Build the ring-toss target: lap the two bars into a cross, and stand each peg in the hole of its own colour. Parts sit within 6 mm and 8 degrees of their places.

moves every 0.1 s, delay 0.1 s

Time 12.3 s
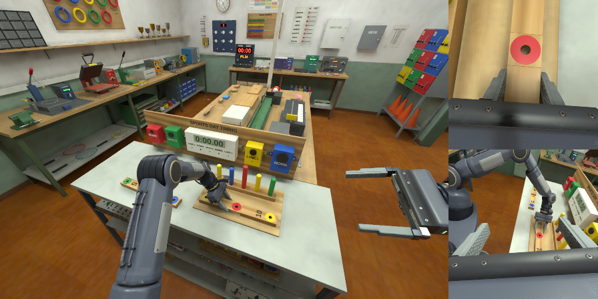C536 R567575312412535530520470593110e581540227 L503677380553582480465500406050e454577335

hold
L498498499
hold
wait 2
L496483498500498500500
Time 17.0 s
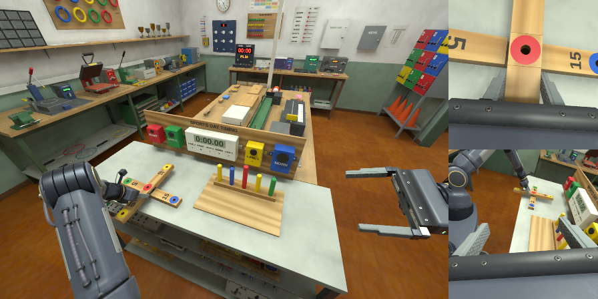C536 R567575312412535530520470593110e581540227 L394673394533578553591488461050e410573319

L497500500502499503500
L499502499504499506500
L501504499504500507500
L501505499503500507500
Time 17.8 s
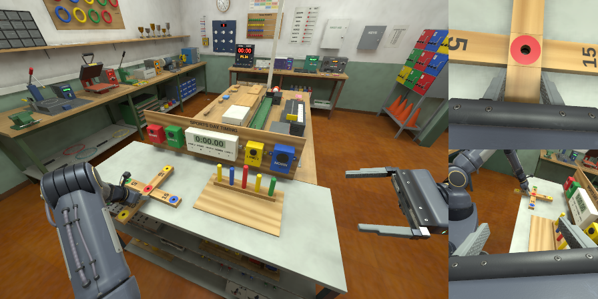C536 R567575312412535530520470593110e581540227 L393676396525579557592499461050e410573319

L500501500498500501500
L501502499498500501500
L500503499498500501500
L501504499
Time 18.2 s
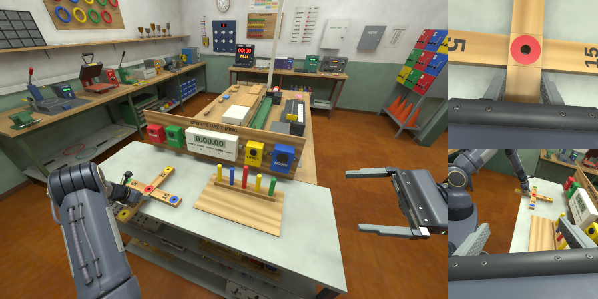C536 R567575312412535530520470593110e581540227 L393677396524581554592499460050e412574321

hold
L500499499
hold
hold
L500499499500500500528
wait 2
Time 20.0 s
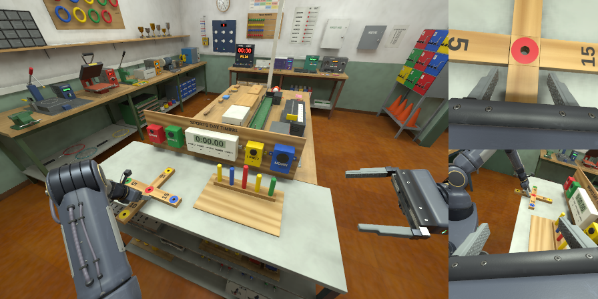C536 R567575312412535530520470593110e581540227 L393673394523582553592500461078e414570319

L546474506500505500500
L552481510501506499500
L556485513501506499500
L556485513501506499500
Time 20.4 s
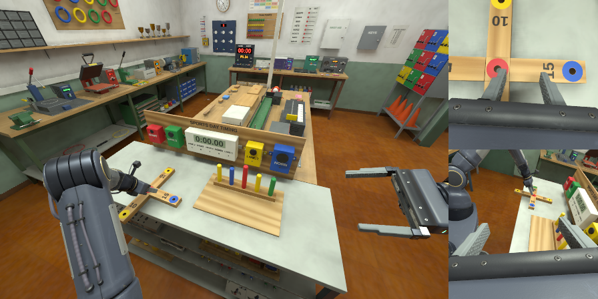C536 R567575312412535530520470593110e581540227 L409662396527581552589500454047e422560316

L554486512501506500500
L556485512501506500500
L555485512501506499500
L554485512501506499500
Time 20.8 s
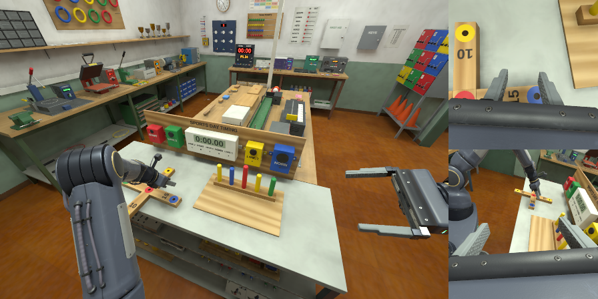C536 R567575312412535530520470593110e581540227 L430657401531581550585500448048e431557316

L555485513501506499500
L556485513501506499500
L555485512501506500500
L555485512501506500500
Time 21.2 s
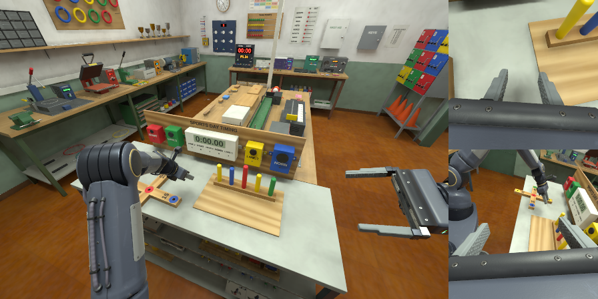C536 R567575312412535530520470593110e581540227 L455650407536580548580500440048e441555317

L553485512501505499500
L552487512501505499500
L543489510501505499500
L533490507501504500500
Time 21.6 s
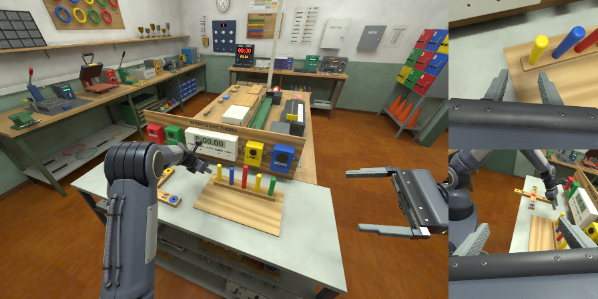C536 R567575312412535530520470593110e581540227 L478644412540579546575500434048e453556319

L518494503
hold
hold
L499499499500500499500
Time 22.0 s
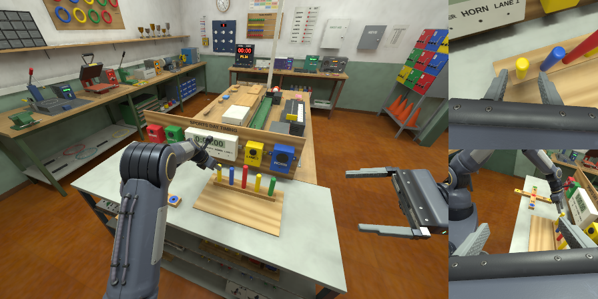C536 R567575312412535530520470593110e580540227 L487642415542579545573501431048e457557320

L500500500
L503508504
L507518509
L510524512
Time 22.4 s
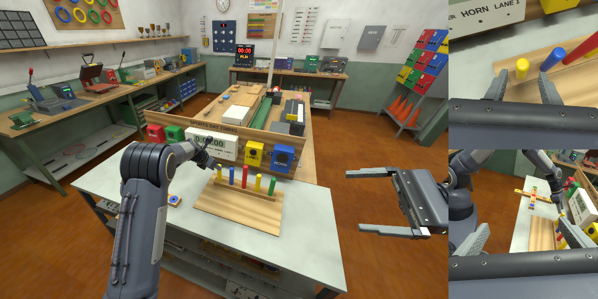C536 R567575312412535530520470593110e581540227 L488643415542579545573500431048e457558321

L511523513
L511519512
L509515509
L505508505
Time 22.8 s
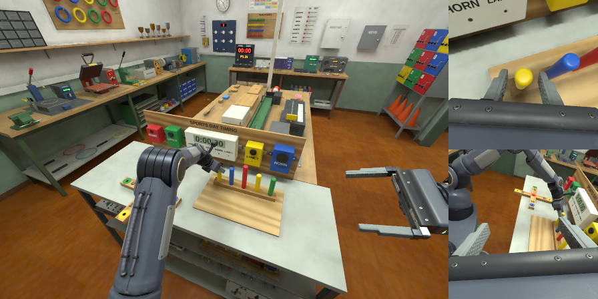C536 R567575312412535530520470593110e581540227 L492653421542579545573500431048e461566327

hold
hold
L499499499500500500460
L499499499500500500460
L499499499500500500460
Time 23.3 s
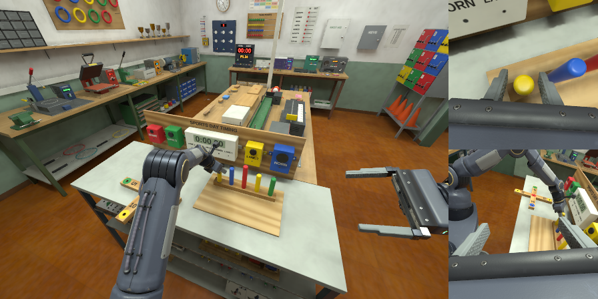C536 R567575312412535530520470593110e581540227 L494655422542579545573500431048e462569329

hold
L500499499500500500460
L500499499500500500472
hold
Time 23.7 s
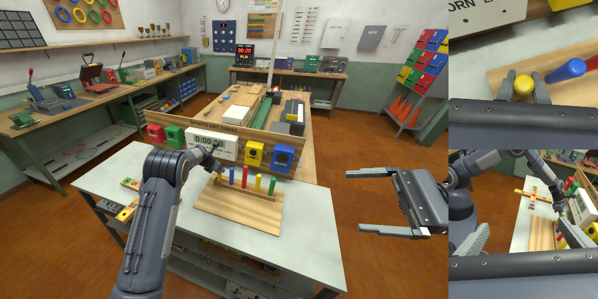C536 R567575312412535530520470593110e581540227 L494655422542579545573500431024e462569329

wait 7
L498499499
hold
hold
hold
L499483499
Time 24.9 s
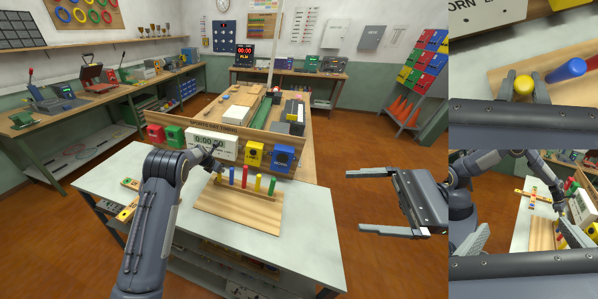C536 R567575312412535530520470593110e581540227 L493655422542579545573500431024e462568329

L496467500
L484460502500495500500
L468469504500490500500
L453481507500485500500
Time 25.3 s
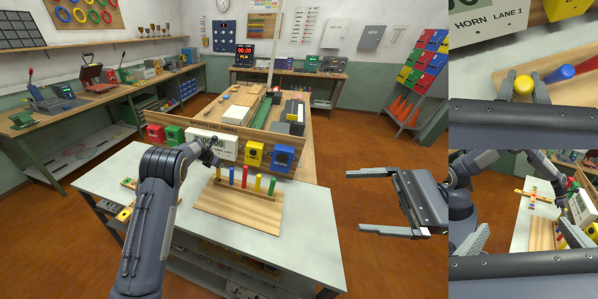C536 R567575312412535530520470593110e581540227 L491645423541579546574500433024e461564325

L444494509500483500500
L439500511500481500500
L439501510500481500500
L440501509500481500500
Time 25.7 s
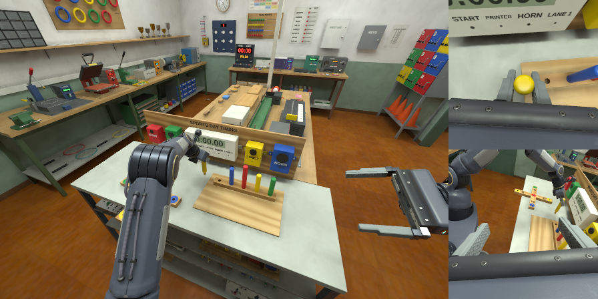C536 R567575312412535530520470593110e581540227 L469640427530579554588500452024e457561324

L439500509501481500500
L440500509500481500500
L442500508500482501500
L451500507500485501500
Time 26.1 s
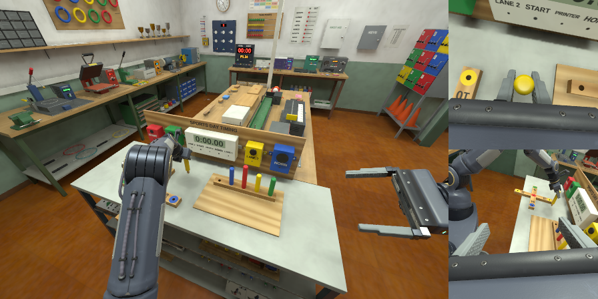C536 R567575312412535530520470593110e581540227 L445641431514579560597499478024e453563326

L463500505500488500500
L479500502500493500500
hold
hold
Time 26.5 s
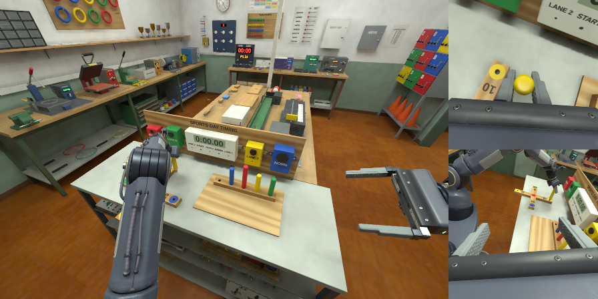C536 R567575312412535530520470593110e581540226 L429642433503579561600500495024e452567328

L501498499
hold
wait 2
L501499499
hold
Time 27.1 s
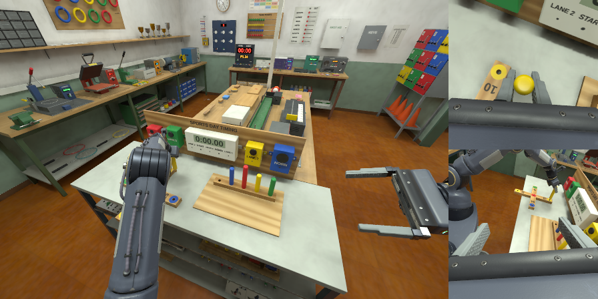C536 R567575312412535530520470593110e581540227 L428641433503579561600500495024e452567328

hold
hold
L486502509
L472505519
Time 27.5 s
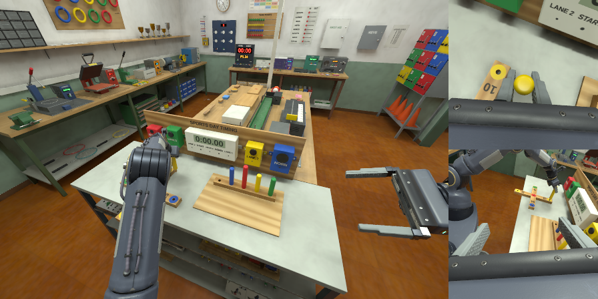C536 R567575312412535530520470593110e581540227 L429641433503579561600500495024e452567328

L463509526
L463510527
L473514518
L487517508
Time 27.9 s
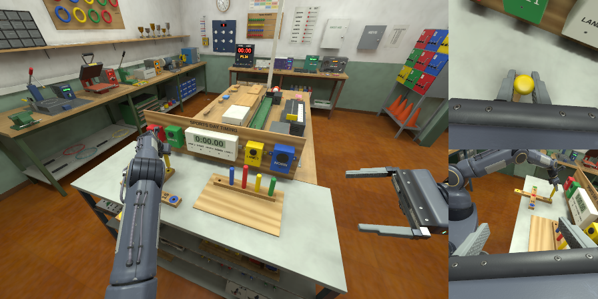C536 R567575312412535530520470593110e581540226 L414645444503579561600500495024e443581336

L496511502
hold
L500498499
hold
hold
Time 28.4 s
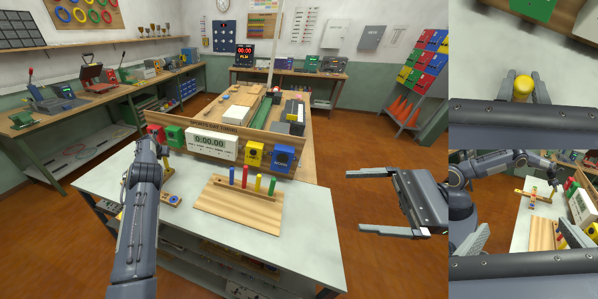C536 R567575312412535530520470593110e581540226 L412650446503579561600500495024e439587339

L500500499
L501502498
L501506498
L501510499
L500515499
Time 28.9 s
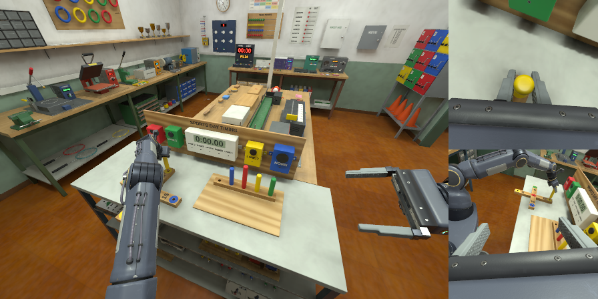C536 R567575312412535530520470593110e581540226 L413651446503579561600500495024e440587339

L500516499
L500510499
L500503499
hold
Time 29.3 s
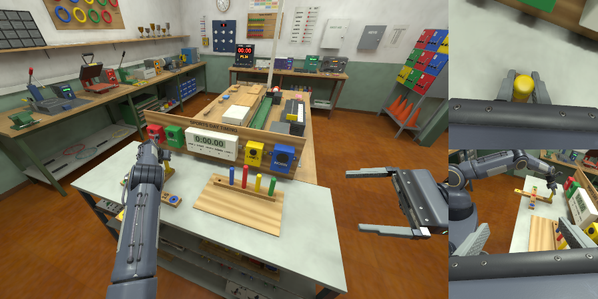C536 R567575312412535530520470593110e581540226 L413657446503579561600500495024e439590340

hold
L500498499501500500524
hold
L500499499500500500500
hold
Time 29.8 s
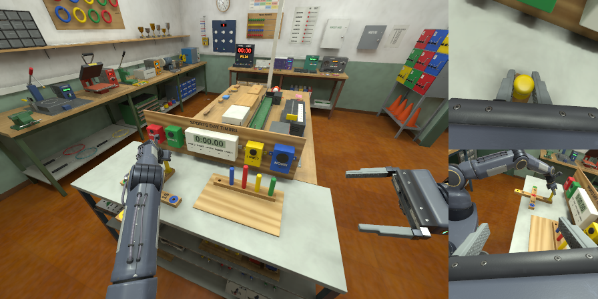C536 R567575312412535530520470593110e581540226 L412657446503578562600500495032e439589339

hold
hold
hold
hold
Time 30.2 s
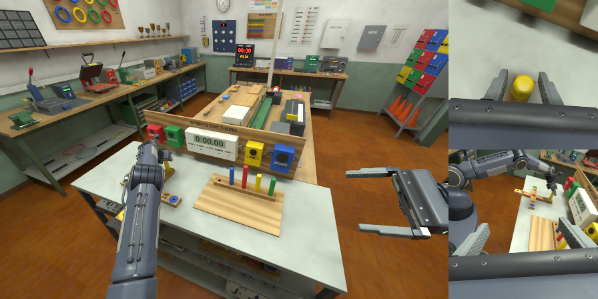C536 R567575312412535530520470593110e581540226 L412657446503579561600500495048e439590340

L500489486e506481494
L501479472500501500500e508461485
L506476459500504500500
L514484452500508500500
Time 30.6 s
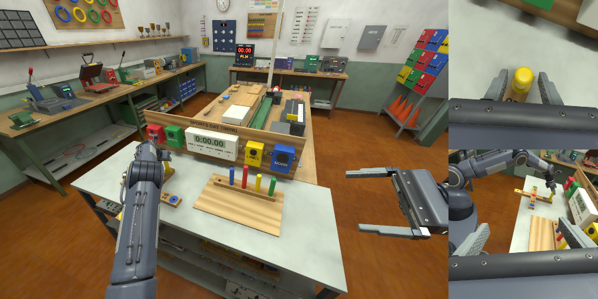C536 R567575312412535530520470593110e581540226 L413653440503579562600500495048e441582336

L526490452499512500500
L538494459499514500500
L548496468499516500500
L552496476499516501500
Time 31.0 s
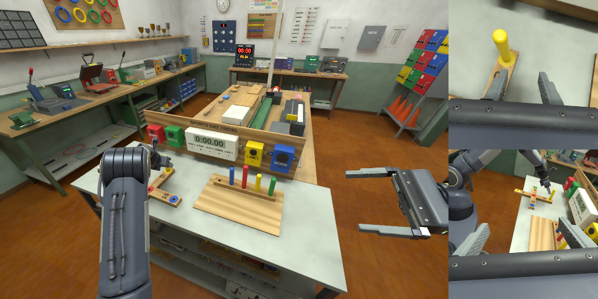C536 R567575312412535530520470593110e581540227 L423648422512579560598500480048e440562324

L556496482499515501500
L558495487499514500500
L557495491499514500500
L558495492499514500500
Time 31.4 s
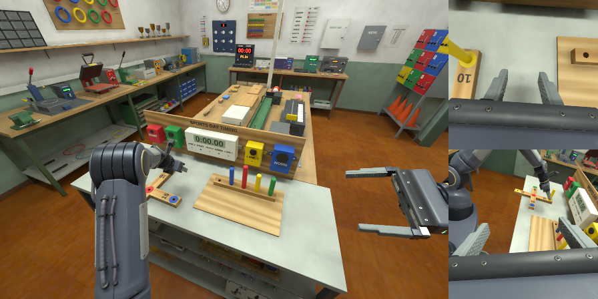C536 R567575312412535530520470593110e581540227 L445647415524579556592501460048e444556318

L556495493499513500500
L556495494499513500500
L558495494499514500500
L557495494499513500500
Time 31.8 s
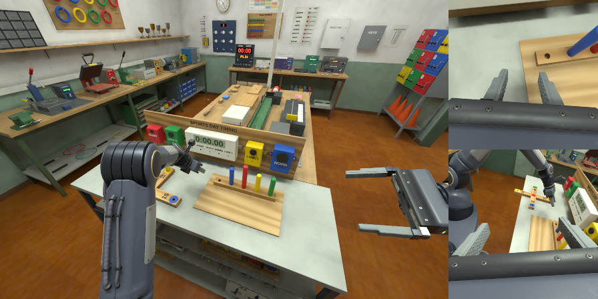C536 R567575312412535530520470593110e581540227 L469645412534580549582501442048e452555318

L556494494500513500500
L554495494500513500500
L546496495500511500500
L534497496500508500500
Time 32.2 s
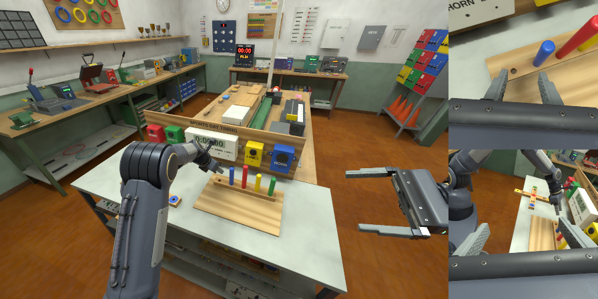C536 R567575312412535530520470593110e581540227 L490643410541581542571500430048e460556318

L518497497
L506498498500502500500
hold
hold
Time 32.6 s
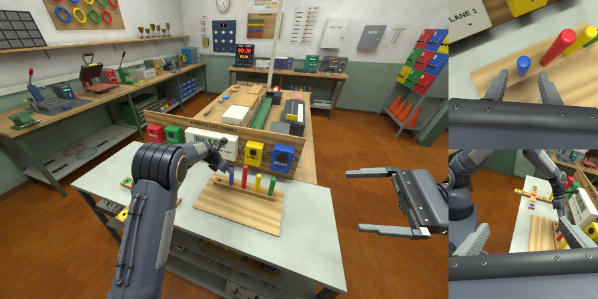C536 R567575312412535530520470593110e580540227 L502642409545581538564501423048e464557319

hold
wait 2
L498499500
hold
L498500499
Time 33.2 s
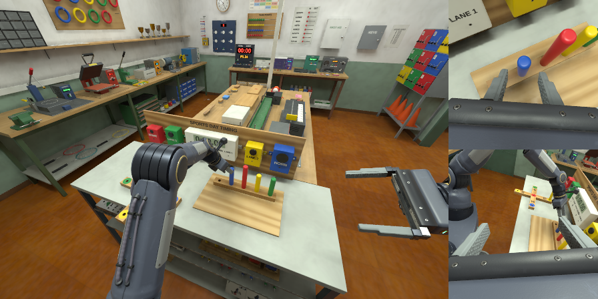C536 R567575312412535530520470593110e581540227 L502642409545581537564500423048e463557319

hold
hold
L505508503
L510518507
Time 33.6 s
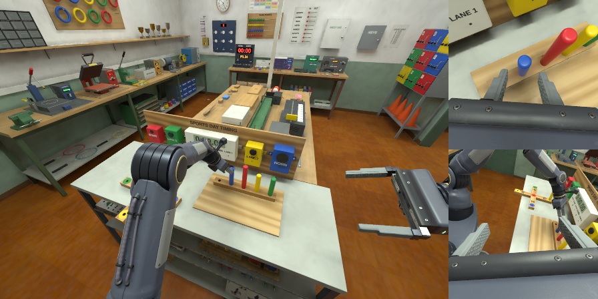C536 R567575312412535530520470593110e581540227 L502643409545581537564500423048e463557319

L514524510
L514523511
L513518510
L511515508
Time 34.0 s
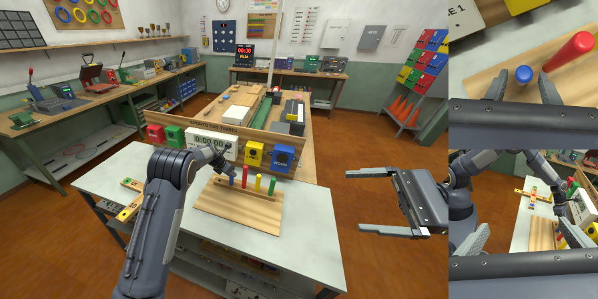C536 R567575312412535530520470593110e581540227 L508652413545581537563500423048e467564324

L506508504
L501503501
hold
L499499499500500500460
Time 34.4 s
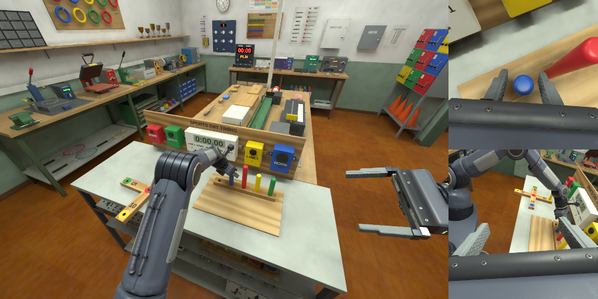C536 R567575312412535530520470593110e580540227 L510656415545581537564500423048e469568327

L499499499500500500460
L499499499500500500460
L499499499500500500462
hold
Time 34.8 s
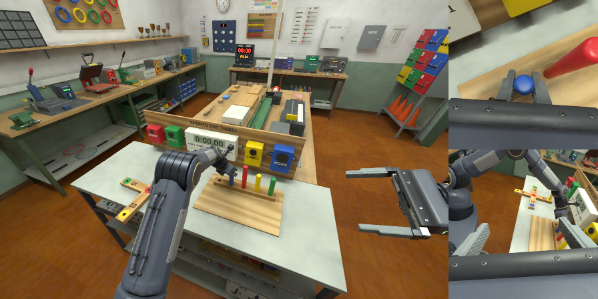C536 R567575312412535530520470593110e581540227 L510656415545581537564500423024e469568327

hold
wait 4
L499483499
L497468498
L488462491500498500500
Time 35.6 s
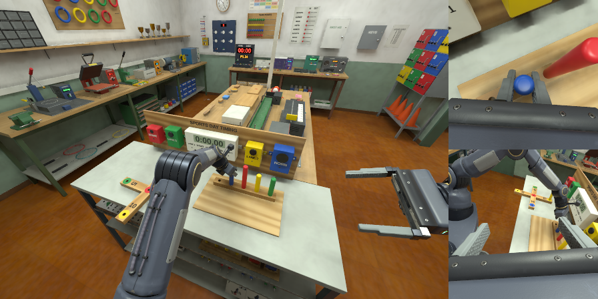C536 R567575312412535530520470593110e581540226 L510654415545581537564500423024e469567326

L476469482500497499500
L464481475500496499500
L457493470500495500500
L454500468500494500500
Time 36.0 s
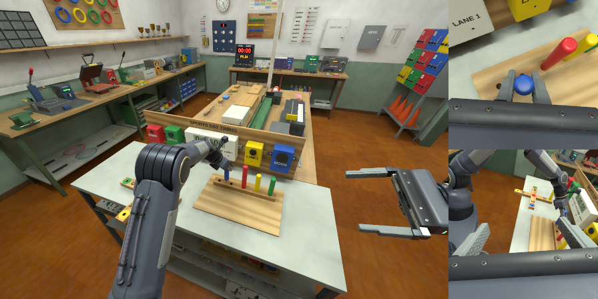C536 R567575312411535530520470593110e580540227 L501641409544581539567500425024e463557318

L454501467499494500500
L453501466499494500500
L453501467500494500500
L452500467500494500500
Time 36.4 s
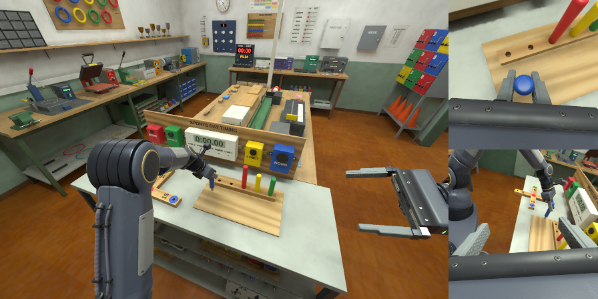C536 R567575312411535530520470593110e581540227 L482641396541581543573500431024e451547308

L452500467499494501500
L453500467499494501500
L457501469500495500500
L463501473500496500500
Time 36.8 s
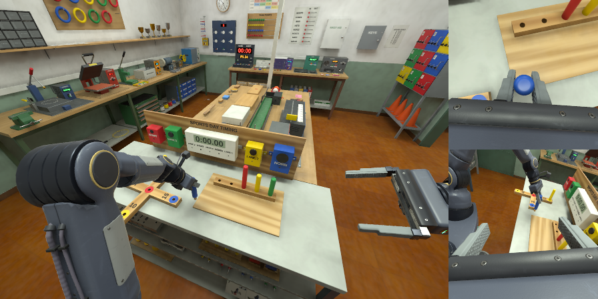C536 R567575312411535530520470593110e581540227 L463642383536581546578500438024e439542297

L472500480500497500500
L484500488
L494500495500499500500
hold
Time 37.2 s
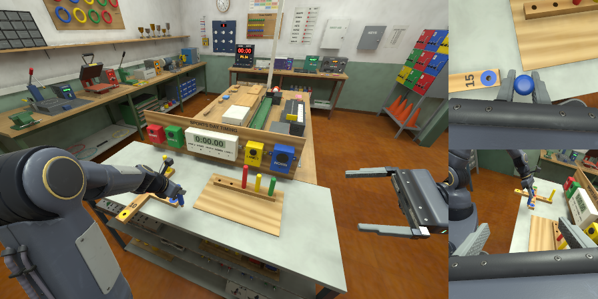C536 R567575312412535530520470593110e581540227 L451642374534581548581500442024e433540290

hold
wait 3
L501499499
hold
hold
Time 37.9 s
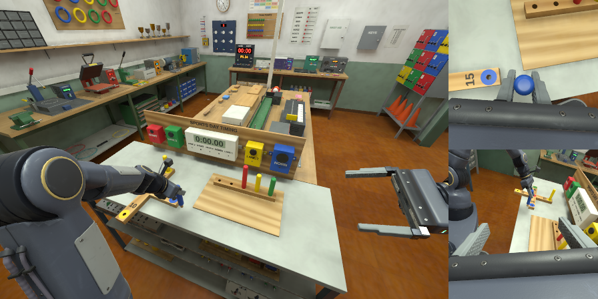C536 R567575312412535530520470593110e581540227 L451642374534581548581500442024e433540290

hold
L491501509
L482503519
L474505527
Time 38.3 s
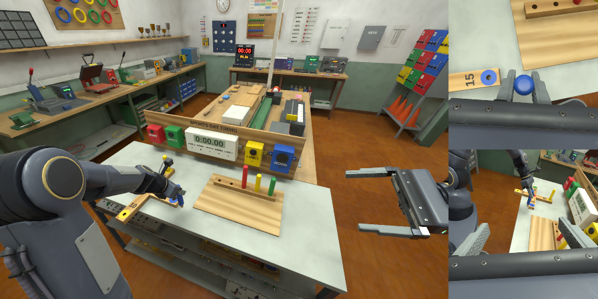C536 R567575312412535530520470593110e581540227 L450642376534581548581500442024e433541291

L471505531
L472507530
L477509524
L486512515
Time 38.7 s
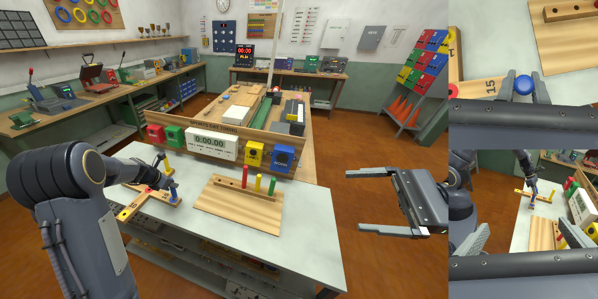C536 R567575312412535530520470593110e581540227 L439645388534581547581500442024e433546302

L494513506
L498509501
hold
hold
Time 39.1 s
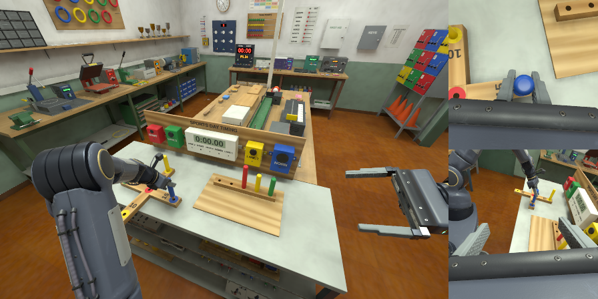C536 R567575312412535530520470593110e581540227 L435650392534581548581500442024e431550308

hold
L500500498
L500502498
L500506499
L500510499
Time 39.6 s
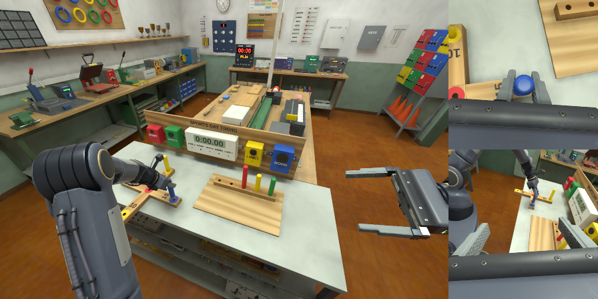C536 R567575312412535530520470593110e581540227 L435651392534581548581500442024e431550308

L499514499
L500516499
L500512499
hold
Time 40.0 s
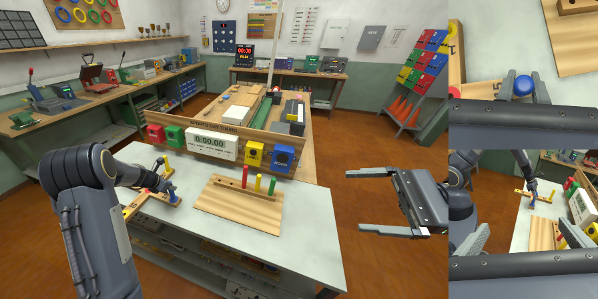C536 R567575312412535530520470593110e581540227 L435656392534581548581500442024e430553311

hold
hold
L500499499500500500524
hold
hold
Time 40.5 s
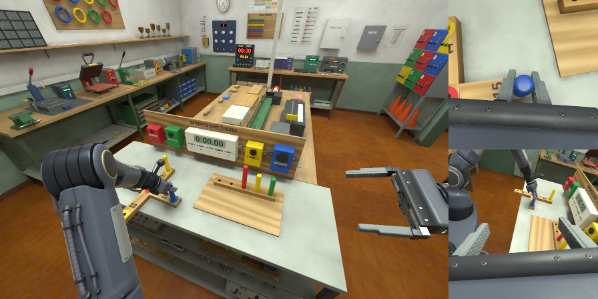C536 R567575312412535530520470593110e581540227 L435658392534581548581500442024e430553312

hold
hold
hold
hold
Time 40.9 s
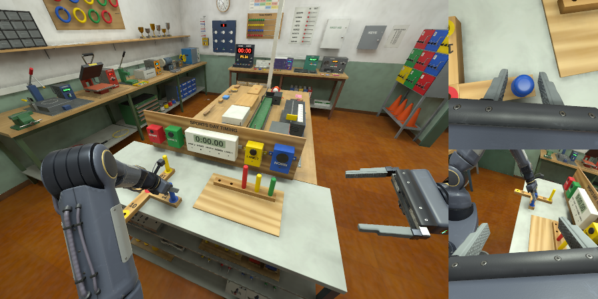C536 R567575312412535530520470593110e581540227 L435657392534581548581500442048e430553312

hold
L498483496
L498467494
L507457498500502500500
L520461505500504500500e518488488
